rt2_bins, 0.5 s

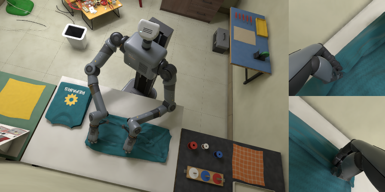R 711 51 23, 11 5 -99, 90 41 13, 5, tips 17 34 123, 24 58 124, 6 55 125, -13 55 121. L 630 277 21, 12 4 -99, -95 -28 -13, 1, tips 16 -35 124, 24 -51 125, 6 -54 125, -13 -53 121. Base. Camera 728 310 1324, -38 -12 -92, -56 82 13

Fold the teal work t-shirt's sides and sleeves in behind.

0 129 129 128 128 128 128 254 128 133 128 127 122 128 128 124 128 128 124 128 129 128 127 128 128 128 255 132 102 115 127 143 121 128 137 124 128 131 128 128 128 128
